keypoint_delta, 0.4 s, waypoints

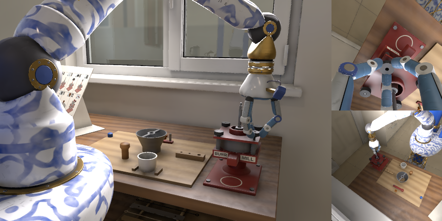R 229 211 668, 0 100 0, -94 0 35, 18, tips 0 -16 146, 15 9 145, -15 9 145. Camera 352, 0 23 97, 100 0 0

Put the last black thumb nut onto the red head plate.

R500507500486500505513500495t500516492i480490488m520488488
